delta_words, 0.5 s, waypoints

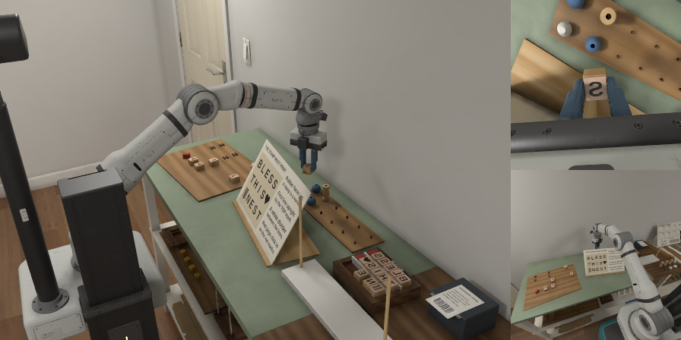R 132 803 1563, 0 100 0, 84 0 -54, 27. Base. Camera 978, -2 46 89, 100 5 0

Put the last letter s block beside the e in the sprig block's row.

R right 47 down 22 near 187 cw 17 close 27 B500500500
